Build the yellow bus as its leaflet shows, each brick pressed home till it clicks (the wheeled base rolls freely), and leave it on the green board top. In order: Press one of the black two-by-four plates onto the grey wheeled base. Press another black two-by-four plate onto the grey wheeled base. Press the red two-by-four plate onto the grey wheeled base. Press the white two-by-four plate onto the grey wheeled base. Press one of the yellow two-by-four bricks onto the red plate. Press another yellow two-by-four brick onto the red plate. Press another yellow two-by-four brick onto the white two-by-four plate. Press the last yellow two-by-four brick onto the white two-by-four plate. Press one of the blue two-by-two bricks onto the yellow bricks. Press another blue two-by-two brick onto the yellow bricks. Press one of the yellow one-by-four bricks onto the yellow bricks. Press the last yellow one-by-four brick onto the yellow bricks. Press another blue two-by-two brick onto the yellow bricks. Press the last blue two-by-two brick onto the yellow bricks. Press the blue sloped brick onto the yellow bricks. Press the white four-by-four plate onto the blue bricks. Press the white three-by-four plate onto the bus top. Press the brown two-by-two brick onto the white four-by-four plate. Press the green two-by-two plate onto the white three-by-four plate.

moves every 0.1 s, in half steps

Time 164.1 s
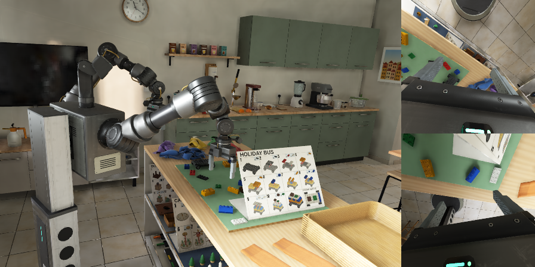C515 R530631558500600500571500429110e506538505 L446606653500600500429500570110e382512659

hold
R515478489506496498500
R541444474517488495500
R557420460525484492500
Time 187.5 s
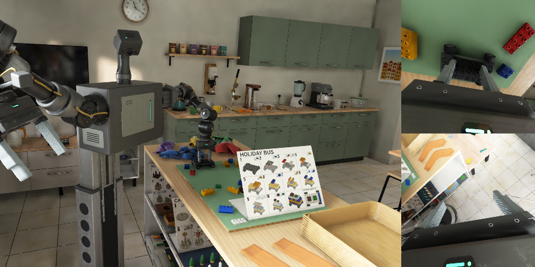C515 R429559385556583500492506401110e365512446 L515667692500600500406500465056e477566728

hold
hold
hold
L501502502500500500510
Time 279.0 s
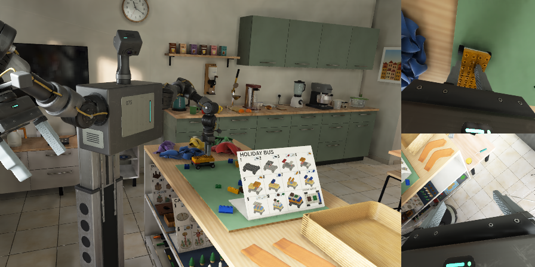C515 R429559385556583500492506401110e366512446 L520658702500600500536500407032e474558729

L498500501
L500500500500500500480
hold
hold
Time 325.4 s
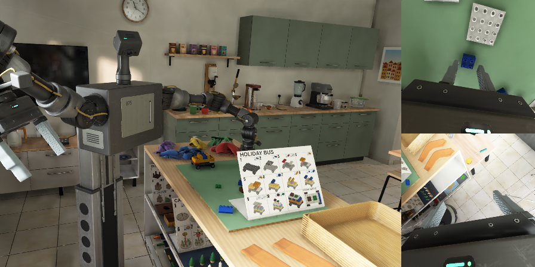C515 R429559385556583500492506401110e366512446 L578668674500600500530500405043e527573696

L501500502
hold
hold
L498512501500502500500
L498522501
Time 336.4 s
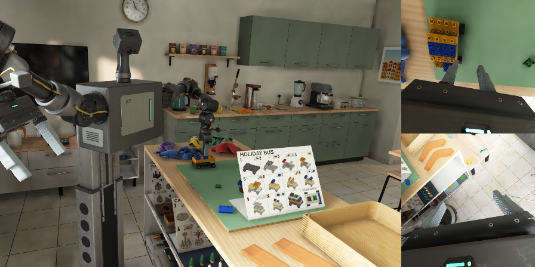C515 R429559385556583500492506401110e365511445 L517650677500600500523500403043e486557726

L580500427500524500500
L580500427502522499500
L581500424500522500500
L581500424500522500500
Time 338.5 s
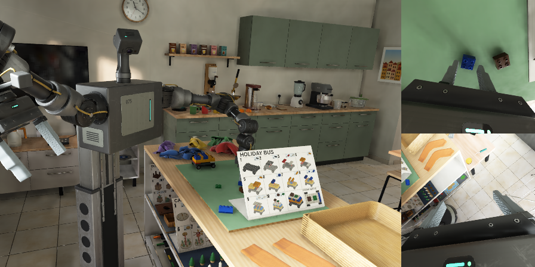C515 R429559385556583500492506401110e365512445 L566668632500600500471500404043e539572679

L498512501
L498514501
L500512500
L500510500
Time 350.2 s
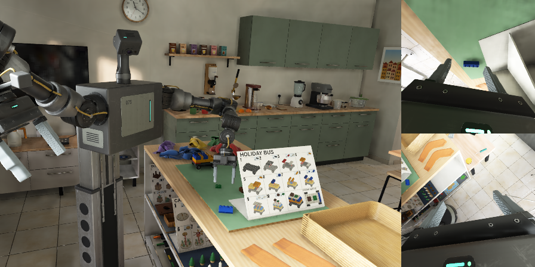C515 R429559385556583500492506401110e365512446 L536654580497592461597494477075e543578667

L510556422489478509500
L509554440490482507500
L505544456493488505500
L505534472495492504500
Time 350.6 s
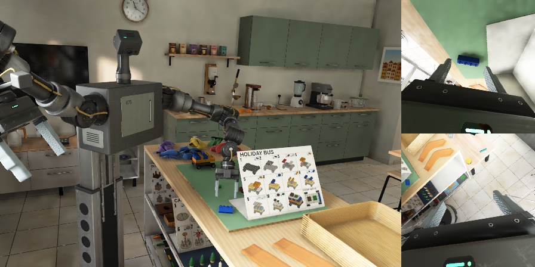C515 R429559385556583500492506401110e365512446 L538664566496589455600499490075e544588657

L503518486
hold
L500500500
hold
hold
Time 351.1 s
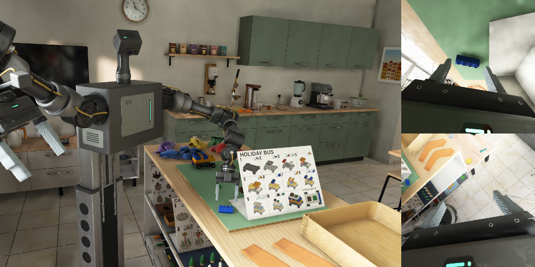C515 R429559385556583500492506401110e365512446 L539667564496589454600500492075e543590656

L499512494
L498524490
L496530486
L498526486
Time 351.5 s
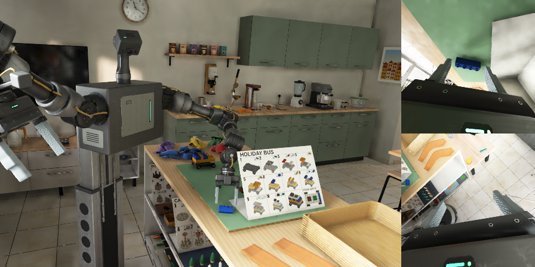C515 R429559385556583500492506401110e365512446 L538671562496589454600500492075e543593654

L500520489
L499514494
hold
L499502498
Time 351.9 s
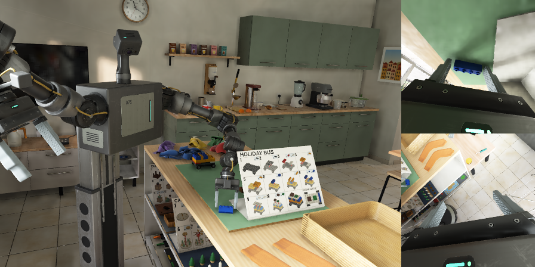C515 R429559385556583500492506401110e365512446 L538674560496589454600500492075e542595652

L500500500
L500500500500500500460
L500500500500500500460
L500500500500500500460
L500500500500500500460
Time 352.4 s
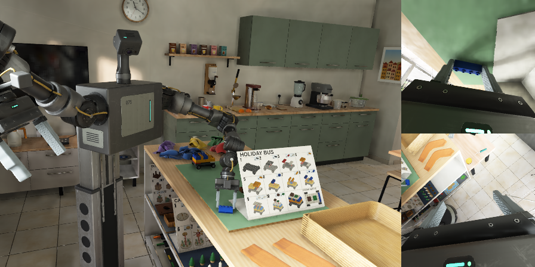C515 R429559385556583500492506401110e365512446 L538674560496589454600500492063e542595652

L501500502500500500490
L501500502500500500490
L500500500500500500490
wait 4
L498476516499500498500e505478517
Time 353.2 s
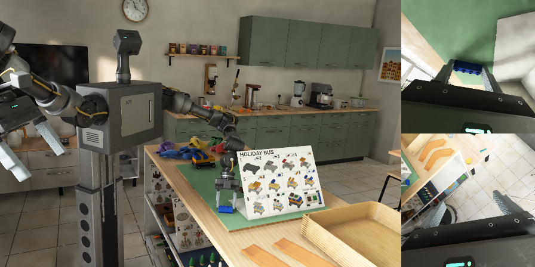C515 R429559385556583500492506401110e365512446 L538674560496589454600500492062e542595652

L497454534
L495450554498504496500
L494464572499510494500
L494482592502514490500
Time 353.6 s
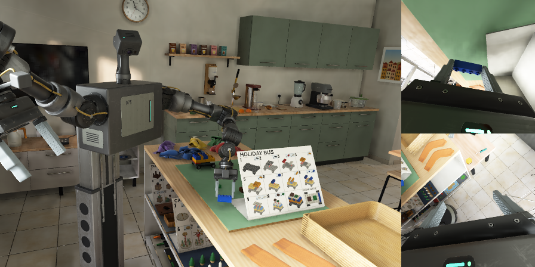C515 R429559385556583500492506401110e365512446 L537665570498588453599497489062e542588662

L494494609503518488500
L494498618507524486500
L495494622509528485500
L496490619512530486500
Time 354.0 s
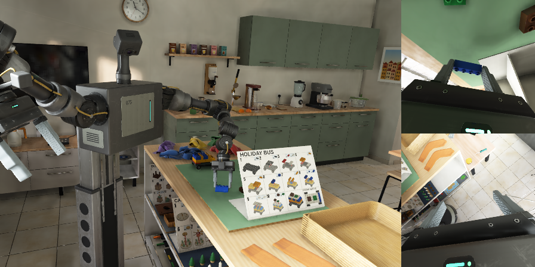C515 R429559385556583500492506401110e365512446 L536664596500591458595487471062e535583682

L496490619512530486500
L496488619512532488500
L496488619514532492500
L495486622514530496500
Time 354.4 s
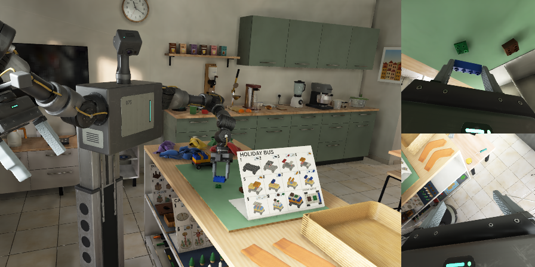C515 R429559385556583500492506401110e365512446 L535661620498594467585484449062e525575698

L493486621513530499500
L493486621512530503500
L493486621512528508500
L490484619511528511500
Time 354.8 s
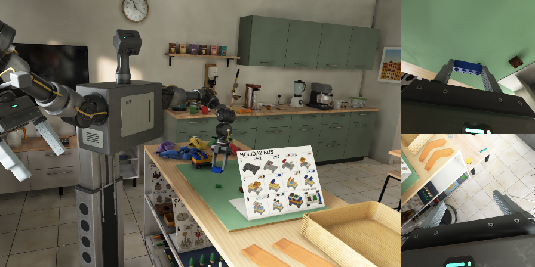C515 R429559385556583500492506401110e365512446 L534659642491596474574489434062e514568710

L488482620510528513500
L484480620509528516500
L481478619507528517500
L478474616504528514500
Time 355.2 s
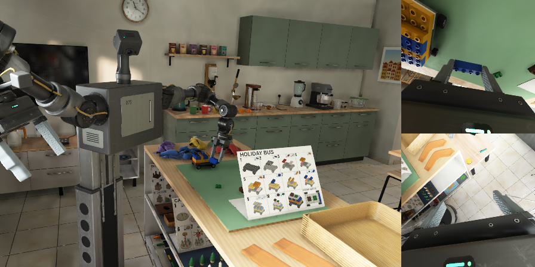C515 R429559385556583500492506401110e365512446 L530654670475596484558501418062e506564716

L477472610501526513500
L480482591498522512500
L486492569498518510500
L489498557496516511500
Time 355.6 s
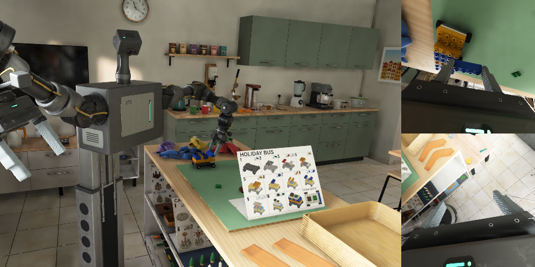C515 R429559385556583500492506401110e365512446 L526650687466593486545503411062e500561719

L493500555495514509500
Re500498500 L492502558493514509500e506490498
L492506553493514509500e512490493
Re498498501 L497510538493510509500e519496490
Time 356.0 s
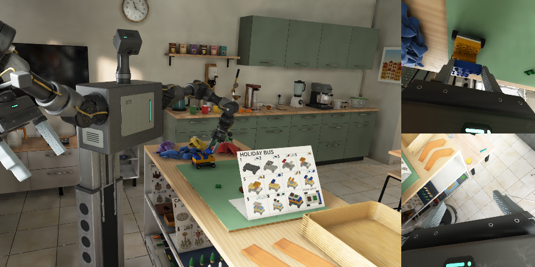C515 R429559385556583500492506401110e365511446 L525651697459590485537501407062e501559719

L502512521493506505500e515502489
L500508511
hold
hold
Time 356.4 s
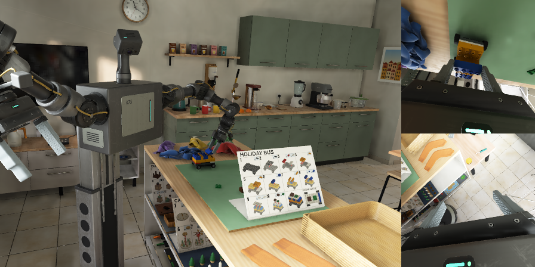C515 R429559385556583500492506401110e365511446 L525652700457589484535499406062e503560718

hold
L500506500
L501514502501502502500
L501520502
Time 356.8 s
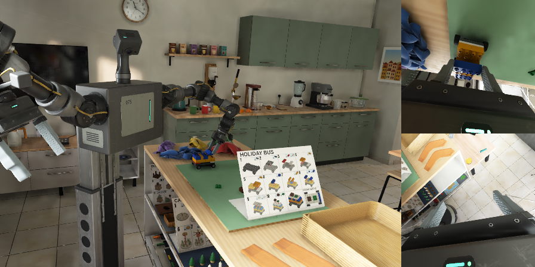C515 R429559385556583500492506401110e365511446 L525654700456588484534500406062e504561717

L500522500
L500526500
L498526501
L501524502
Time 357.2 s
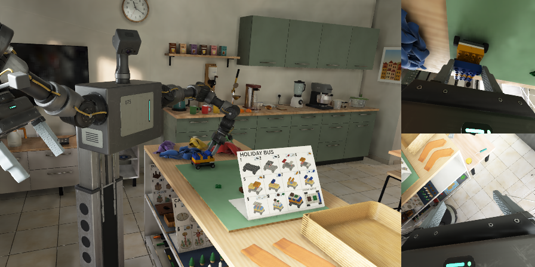C515 R429560385556583500492506401110e365511446 L524655700455588484534500406063e505562717

L503526501
L503528503
L504528505
L504528505
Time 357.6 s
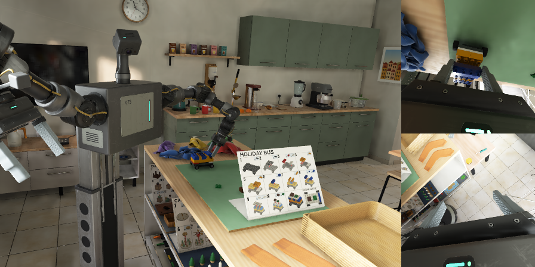C515 R429559385556583500492506401110e365512446 L524658700455588484534500406063e505564716

L503524503
L503524501
L503524501
hold
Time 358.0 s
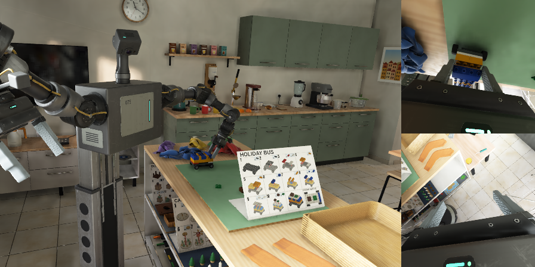C515 R429559385556583500492506401110e365511446 L524661700455588484534500406063e506565716

hold
L503504501
L501496502
L501494502
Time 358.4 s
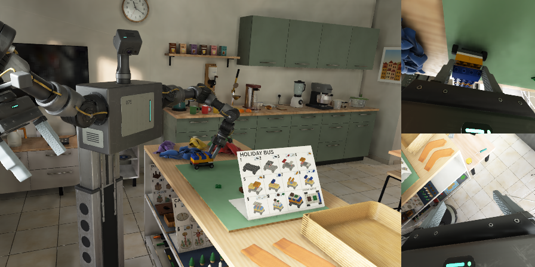C515 R429559385556583500492506401110e365512446 L525660700456589484534500406062e506564716

hold
L499496498
hold
hold
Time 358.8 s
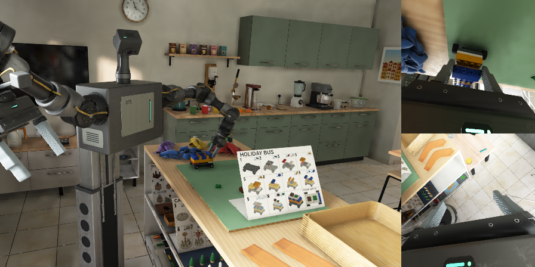C515 R429559385556583500492506401110e365511446 L525660700456589484534500406062e505564716

L501494502
L501488502
L503488501504498498500
L506490498507494497500
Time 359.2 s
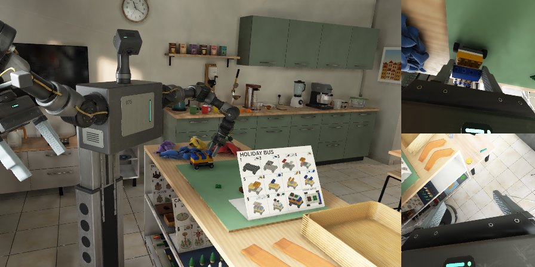C515 R429559385556583500492506401110e365511446 L525658700457589485534501406062e505563717

L510492498512490493500
L515496500516486491500
L518500501519482490500
L520500502523478488500
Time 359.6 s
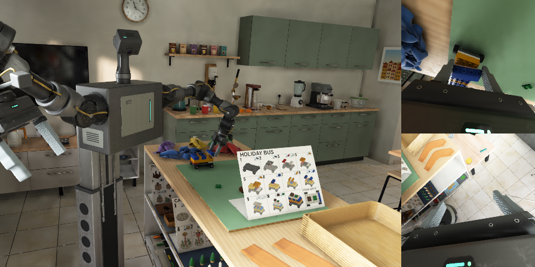C515 R429559385556583500492506401110e365511446 L528657700464593492545510411062e504560717

L522500501525478487500
L522502501524478485500
L522502499523478483500
L522500501523476483500
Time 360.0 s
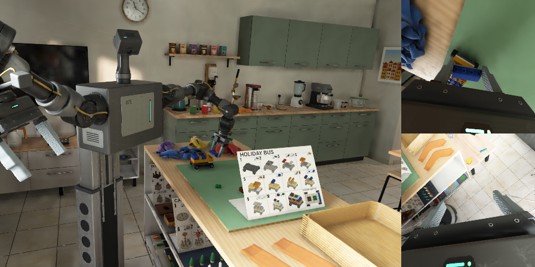C515 R429559385556583500492506401110e365511446 L533657700475597504560519422062e503559718

L522500501522476484500
L522502501521476482500
L522502501520476481500
L524500501520476481500
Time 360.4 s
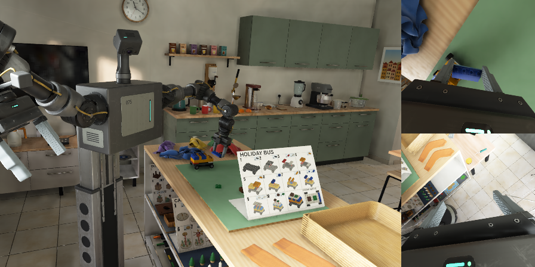C515 R429559385556583500492506401110e365511446 L537657701485598514575521438062e503559718

L522498499520476481500
L522500501520478481500
L522508501519478479500
L522518501517476478500
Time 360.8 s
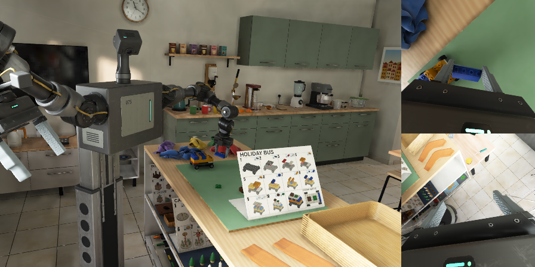C515 R429559385556583500492506401110e365511446 L542658701495597525586517451062e505562717

L520532500517476478500
L520540502516478476500
L518544501515480478500
L514542503512484482500
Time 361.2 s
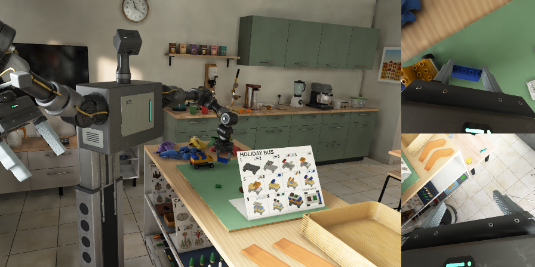C515 R429559385556583500492506401110e365511446 L546665701505593535594507468062e508568714

L509538501507488486500
L504532500504492489500
L503522501
L502516499502498499500
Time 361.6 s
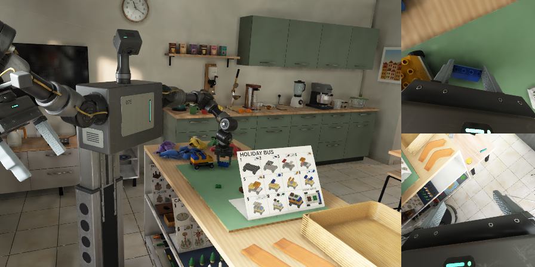C515 R429559385556583500492506401110e365511446 L547672701509591539597501474062e510573712

L500510500
L500506500
hold
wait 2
L500500500500500500513
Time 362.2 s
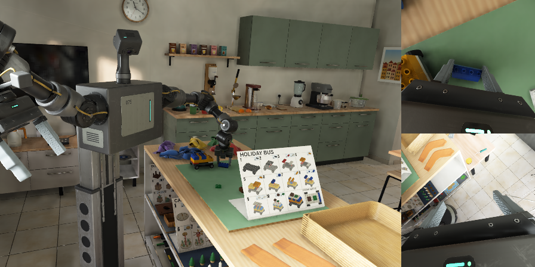C515 R429559385556583500492506401110e365511446 L547673701509591540597502474062e510574712

hold
hold
hold
hold
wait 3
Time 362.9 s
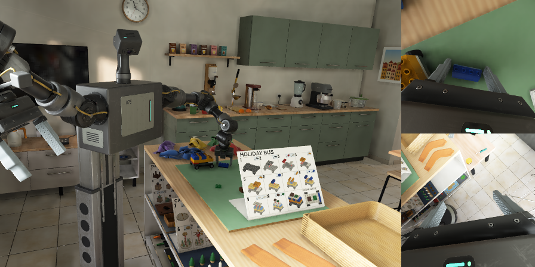C515 R429559385556583500492506401110e365511446 L547673701509591540597502474075e510574712

L499478498496500500500
L498456496492500501500
L498452496486500504500
L498466494483500505500
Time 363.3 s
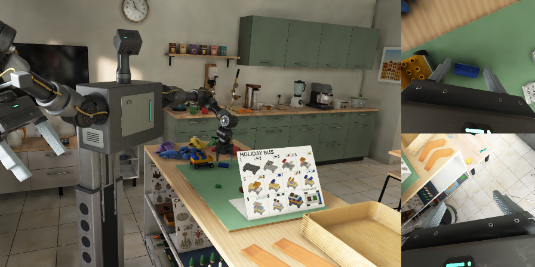C515 R429559385556583500492506401110e365511446 L547667701508593535597501474075e508569714

L497482493476500506500
L498496490472498505500
L498506490472498505500
L498508490472500505500
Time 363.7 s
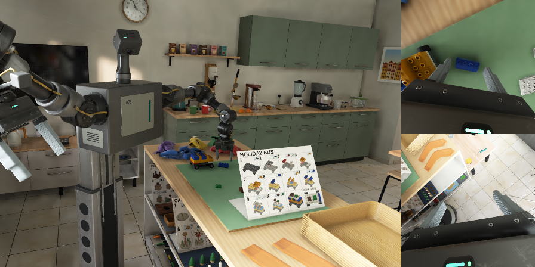C515 R429559385556583500492506401110e365511446 L546665699504598518597501475075e505562717

L499510492475500507500
L499508494478500505500
L499510494484500503500
L498508496488500503500
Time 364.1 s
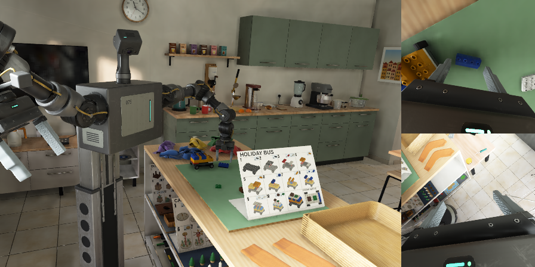C515 R429559385556583500492506401110e365511446 L546667697501600504597500475075e503560718

hold
hold
hold
L500512500
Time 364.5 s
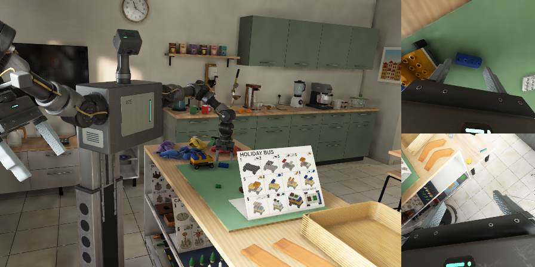C515 R429559385556583500492506401110e365511446 L546668697500600500597500475075e503560718

L497524499
L497530499
L500526500
L501520502
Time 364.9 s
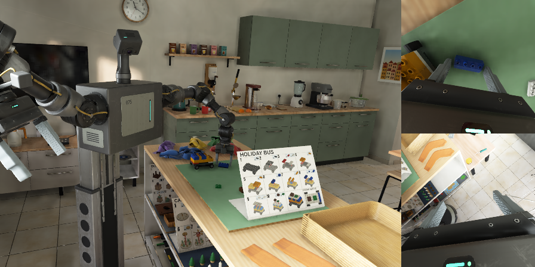C515 R429559385556583500492506401110e365511446 L546673697500600500597500475075e504563717

L500512500
L499506498
hold
hold
L501500502500500500460
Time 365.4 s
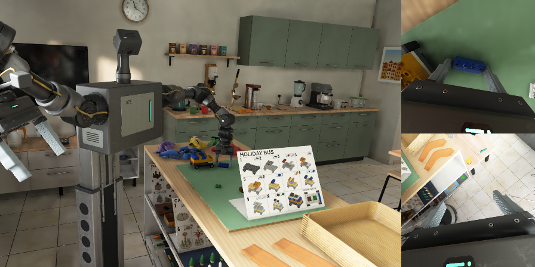C515 R429559385556583500492506401110e365511446 L546675697500600500597500475075e505564717

L501500502500500500460
L500500500500500500460
L500500500499500498460
L500500500499500498490
